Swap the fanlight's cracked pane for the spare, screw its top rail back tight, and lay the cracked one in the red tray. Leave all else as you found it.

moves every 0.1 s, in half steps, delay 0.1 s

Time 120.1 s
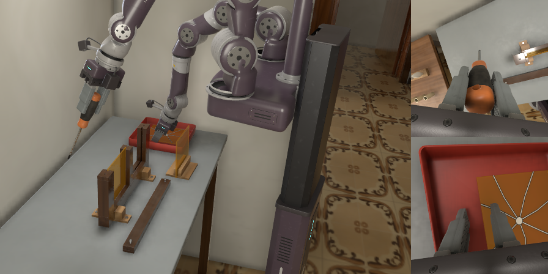C526 R468724701465586536519469593033e500606675 L435628539464593493563530572033e498519551

hold
R500488500
R502476501499502502500
R503460499499508502500
R508450494499518502500
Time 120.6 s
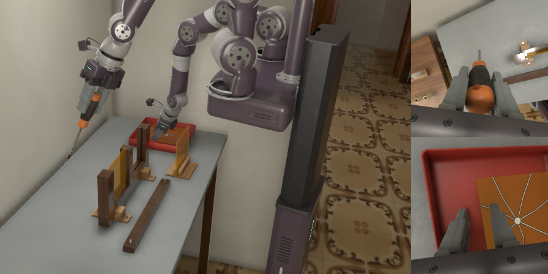C526 R468721701465586536521470593033e499601675 L435628539464593493563530572033e498519551

R513442486498534506500
R518444479495554509500
R524450473493574513500
R531458466491588514500
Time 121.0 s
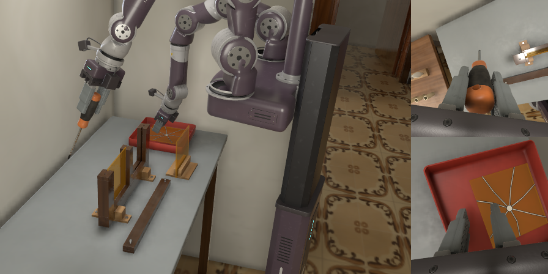C526 R471709698472586543549474583033e495590668 L436628539464593493563530572033e498519551

R534462463493594514500
R534464463493596514500
R534464463495596515500
R534466463495596515500
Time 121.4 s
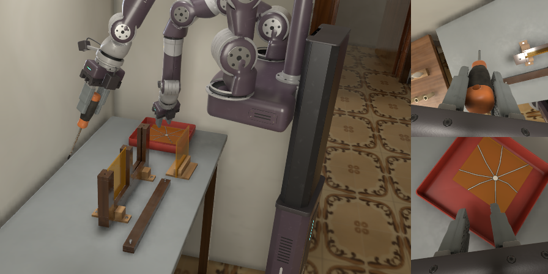C526 R477701691494586550592486535033e491582658 L435628538464593493563530572033e498519551

R532468463495596513500
R532470463495596513500
R530472462495596513500
R528472461498596512500
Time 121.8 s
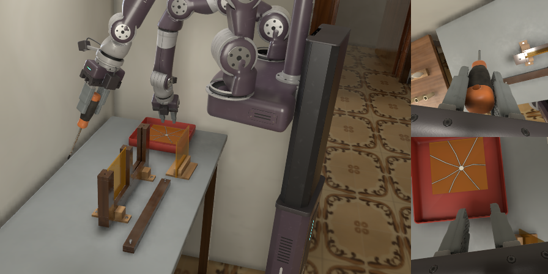C526 R484695683518588543595496469033e489576655 L435628538464593493563530572033e498519551

R528472461499598510500
R526472462497596508500
R523472464497596508500
R524474462499596508500
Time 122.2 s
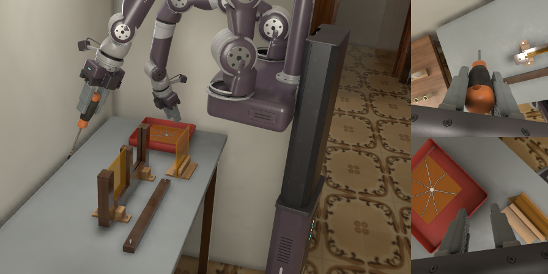C526 R489688674536591521546502411033e490570658 L435628539464593493563530572033e498519551

R521474463500596506500
R520474462498598506500
R517474464496596505500
R517474464497596503500
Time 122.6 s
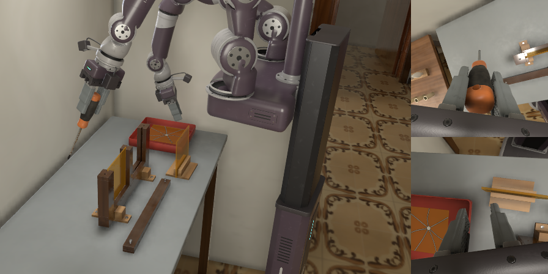C526 R492684667538593498487503401033e493564663 L435628539464593493563530572033e498519551

R514474465497596501500
R513474464497596501500
R512472466495596502500
R512472466495596502500
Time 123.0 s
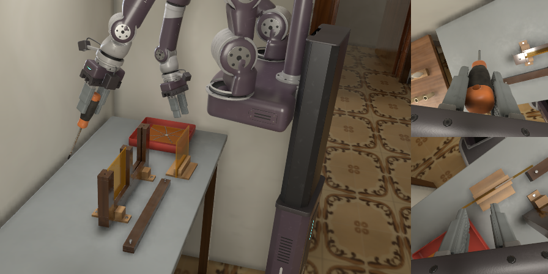C526 R495679659526593474428502431033e498557669 L435628539464593493563530572033e498519551

R511472468494596500500
R511474470494594500500
R509476474494584500500
R507478479494572500500e530480504
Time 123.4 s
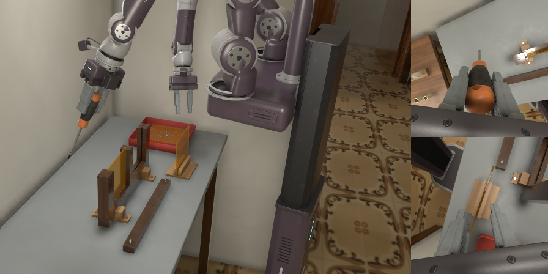C526 R497673653503592461400500492033e506551671 L435628539464593493563530572033e498519551

R505484485494552500500e520486503
R503490491496534501500
R502494494
hold
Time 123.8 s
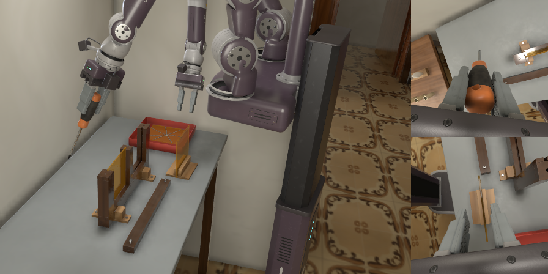C526 R497670650489591459403500526033e509549671 L435628539464593493563530572033e498519551

R502498501500500500500
hold
R503502499
R502514494
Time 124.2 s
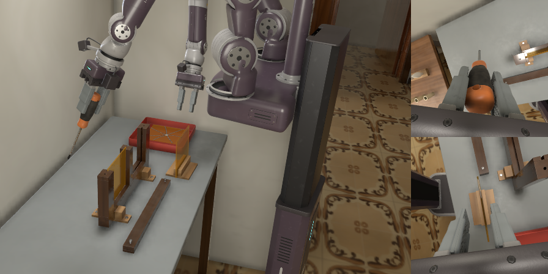C526 R497671650489591459403500526033e509549671 L435628539464593493563530572033e498519551

R501530492498500499497
R498556487
R498576482501500498500
R498588482501502498500
